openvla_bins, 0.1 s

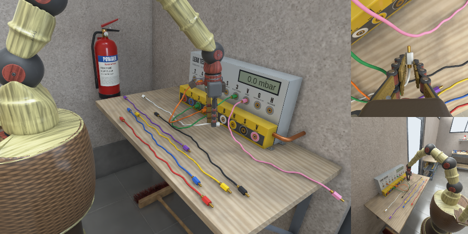R 155 17 993, 7 90 44, 6 43 -90, 16. Base. Camera 527, 4 -90 -43

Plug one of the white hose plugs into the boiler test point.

130 126 132 129 115 121 0 128 128 128
